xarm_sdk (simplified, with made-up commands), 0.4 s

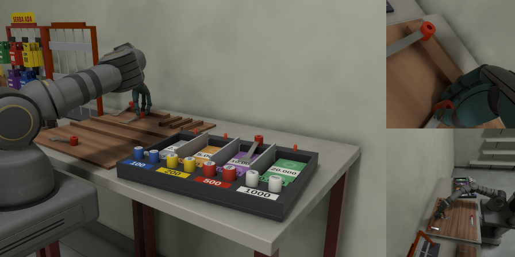R 601 211 25, -16 -3 -99, 98 12 -16, 14, tips 14 30 105, 19 56 106, 3 56 107. Base. Camera -235 -670 324, 76 59 -29, 61 -79 -1
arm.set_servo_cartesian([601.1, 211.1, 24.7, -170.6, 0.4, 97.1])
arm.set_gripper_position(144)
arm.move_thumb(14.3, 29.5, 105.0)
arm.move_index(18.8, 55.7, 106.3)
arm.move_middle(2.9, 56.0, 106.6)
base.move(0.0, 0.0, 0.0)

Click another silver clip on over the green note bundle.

arm.set_servo_cartesian([601.2, 211.1, 24.3, -170.6, 0.4, 97.1])
arm.set_gripper_position(0)
arm.move_thumb(12.4, 42.1, 101.0)
arm.move_index(17.9, 49.3, 104.5)
arm.move_middle(3.2, 51.7, 105.8)
base.move(-0.1, -0.1, 0.0)
